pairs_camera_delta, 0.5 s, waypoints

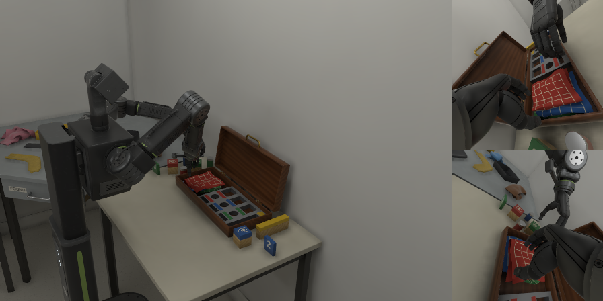R -166 90 1941, -2 87 49, -10 -49 87, 44, tips 12 11 104, 18 67 106, 3 68 105, -10 68 102, -23 70 92. L -154 16 2088, 7 93 37, -82 -16 56, 44, tips 12 -11 104, 18 -68 105, 3 -68 105, -11 -68 102, -24 -69 92. Base. Camera 1048, 2 -91 -42

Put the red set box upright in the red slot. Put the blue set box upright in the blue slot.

R: position x=+26 y=+19 z=-34 rotation rx=-1.0 ry=+6.8 rz=+3.3 grip=+4 thumb thumb_x=+0 thumb_y=-2 thumb_z=+0 index index_x=+0 index_y=+2 index_z=+0 middle middle_x=+0 middle_y=+2 middle_z=+0 ring ring_x=+0 ring_y=+2 ring_z=+0 little little_x=+0 little_y=+2 little_z=+0 | L: position x=-11 y=-1 z=+9 rotation rx=+0.3 ry=-3.6 rz=-1.3 grip=+4 thumb thumb_x=+0 thumb_y=+2 thumb_z=+0 index index_x=+0 index_y=-2 index_z=+0 middle middle_x=+1 middle_y=-2 middle_z=+0 ring ring_x=+0 ring_y=-2 ring_z=+0 little little_x=+1 little_y=-2 little_z=+0 | base forward=+1 left=-1 turn_left=+0.0
